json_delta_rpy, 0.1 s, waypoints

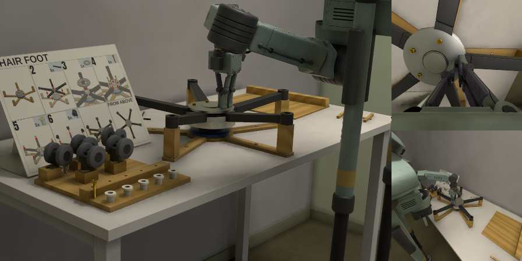R 549 58 110, -1 -1 -100, -100 0 1, 6. Base. Camera -558 1474 513, 63 -73 -26, -75 -66 3

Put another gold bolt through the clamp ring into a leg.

{"arm": {"position": {"x": 0.1, "y": 0.5, "z": 0.9}, "grip": 0.12}, "base": {"forward": 0.0, "left": 0.1, "turn_left": 0.0}}
